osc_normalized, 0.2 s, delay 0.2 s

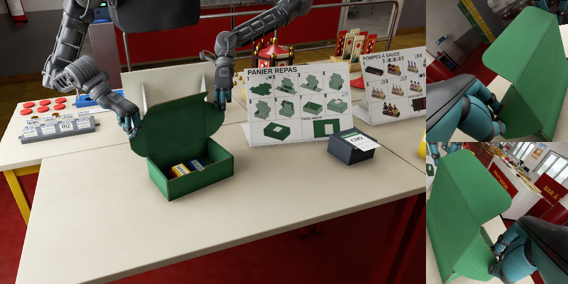R 420 -246 995, 7 6 -100, 75 65 9, 0, tips 16 39 124, 26 53 126, 5 49 123, -10 42 57. L 390 72 993, 8 -5 -100, -87 49 -9, 0, tips 15 -39 124, 25 -52 126, 4 -49 122, -10 -41 58. Base. Camera 1310 -397 1474, -78 37 -51, 44 90 -3

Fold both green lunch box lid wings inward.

[0.047, 0.064, -0.004, 0.132, -0.092, 0.351, 1.00, -0.007, -0.032, 0.026, 0.004, 0.017, 0.010, 0.005, 0.022, 0.008, 0.000, 0.000, 0.000, 0.065, -0.057, -0.003, -0.120, -0.104, -0.353, 1.00, 0.000, 0.000, 0.000, 0.000, 0.000, 0.000, -0.003, 0.007, 0.000, 0.000, 0.000, 0.000, 0.000, 0.000, 0.000]
